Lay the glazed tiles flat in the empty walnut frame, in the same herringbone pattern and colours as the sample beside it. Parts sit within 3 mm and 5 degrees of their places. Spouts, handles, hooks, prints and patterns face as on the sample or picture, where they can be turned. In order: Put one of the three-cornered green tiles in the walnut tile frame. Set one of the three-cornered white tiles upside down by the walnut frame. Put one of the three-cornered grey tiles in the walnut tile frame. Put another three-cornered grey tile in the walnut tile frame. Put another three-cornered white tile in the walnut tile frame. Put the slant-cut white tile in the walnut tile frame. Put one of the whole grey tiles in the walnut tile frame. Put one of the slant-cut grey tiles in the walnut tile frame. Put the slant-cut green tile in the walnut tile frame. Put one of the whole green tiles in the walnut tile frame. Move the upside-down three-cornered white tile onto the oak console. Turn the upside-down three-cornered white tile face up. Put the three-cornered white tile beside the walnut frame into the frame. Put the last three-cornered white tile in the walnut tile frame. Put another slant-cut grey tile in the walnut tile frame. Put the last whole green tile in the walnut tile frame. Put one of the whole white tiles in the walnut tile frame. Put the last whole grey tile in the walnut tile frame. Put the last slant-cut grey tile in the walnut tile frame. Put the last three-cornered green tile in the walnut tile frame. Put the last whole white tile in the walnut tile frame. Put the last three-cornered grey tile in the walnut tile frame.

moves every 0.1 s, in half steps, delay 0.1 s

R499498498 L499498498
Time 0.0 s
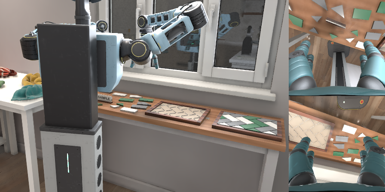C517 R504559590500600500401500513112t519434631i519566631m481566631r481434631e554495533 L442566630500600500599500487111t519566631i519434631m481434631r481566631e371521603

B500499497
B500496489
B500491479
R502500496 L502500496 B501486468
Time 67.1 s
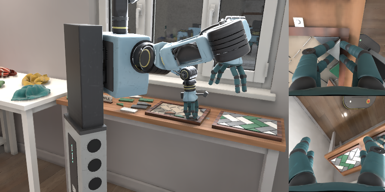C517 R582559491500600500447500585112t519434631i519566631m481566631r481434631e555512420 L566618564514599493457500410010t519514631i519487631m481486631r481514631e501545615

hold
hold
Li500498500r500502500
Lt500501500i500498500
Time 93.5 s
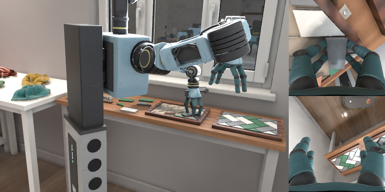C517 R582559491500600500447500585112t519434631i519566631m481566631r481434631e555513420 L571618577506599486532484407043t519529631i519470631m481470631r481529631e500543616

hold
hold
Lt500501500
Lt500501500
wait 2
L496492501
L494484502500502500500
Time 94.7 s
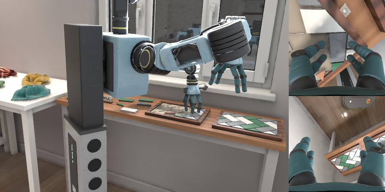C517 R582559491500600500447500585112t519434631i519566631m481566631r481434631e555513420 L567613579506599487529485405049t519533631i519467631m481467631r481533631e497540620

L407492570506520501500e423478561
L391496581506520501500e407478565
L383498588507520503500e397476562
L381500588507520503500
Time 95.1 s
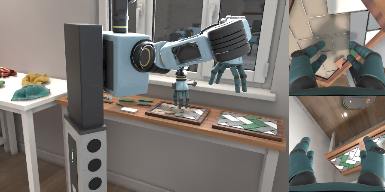C517 R582559491500600500447500585112t519434631i519566631m481566631r481434631e555513420 L550612592505599490518489402049t519533631i519467631m481467631r481533631e482536631

L381500588507520503500
L379500589507520503500
L379500589507520503500
L379500589508520504500
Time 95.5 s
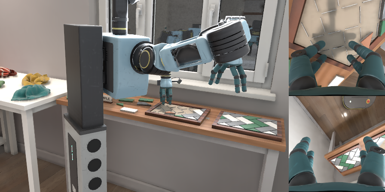C517 R582559491500600500447500585112t519434631i519566631m481566631r481434631e555513420 L530612608504600493506493400049t519533631i519467631m481467631r481533631e460534638

L379504589508520504500
L382510587508522504500
L391516581507522503500e389502486
L402520573508520504500
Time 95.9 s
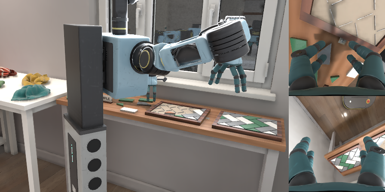C517 R582559491500600500447500585112t519434631i519566631m481566631r481434631e555513420 L510613623502600497494497400049t519533631i519467631m481467631r481533631e437535638

L426520555505516504500
L449518535505512504500
L473510518
L488504508
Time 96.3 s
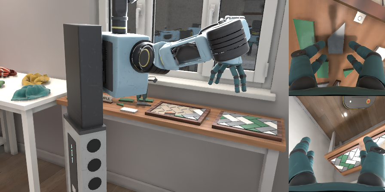C517 R582559491500600500447500585112t519434631i519566631m481566631r481434631e555512420 L500616630500600500485500401049t519533631i519467631m481467631r481533631e428535635

hold
hold
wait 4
L501500497
hold
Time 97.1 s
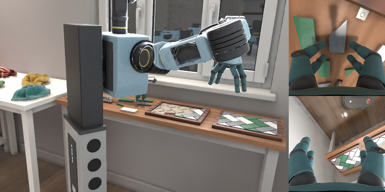C517 R582559491500600500447500585112t519434631i519566631m481566631r481434631e555512420 L500616631500600500485500401049t519533631i519467631m481467631r481533631e428535635

hold
hold
L497510499t500502500i500498500m500498500r500502500
L497522499
L497530499
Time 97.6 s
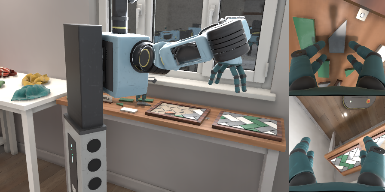C517 R582559491500600500447500585112t519434631i519566631m481566631r481434631e555512420 L500617631500600500485500401051t519534631i519466631m481467631r481534631e429536635

L499532498
L499526498
L499518498
L499510498
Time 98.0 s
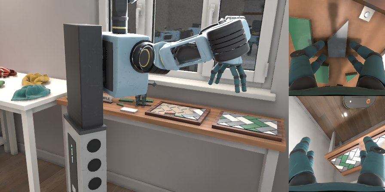C517 R582559491500600500447500585112t519434631i519566631m481566631r481434631e555512420 L500622631500600500485500401053t519535631i519466631m481466631r481535631e430537636

hold
hold
hold
Lt500494500i500506500m500506500r500494500
Lt500498500i500503500m500503500r500497500
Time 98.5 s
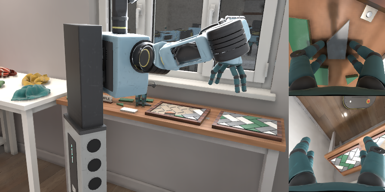C517 R582559491500600500447500585112t519434631i519566631m481566631r481434631e555512420 L500623631500600500485500401053t519535631i519466631m481466631r481535631e431537636

Lt500495500i500508499m500508499r500492499
Lt500495500i500505500m500505500r500495500
Li500505500m500505500r500495500
Lt500499500i500501500m500501500r500499500
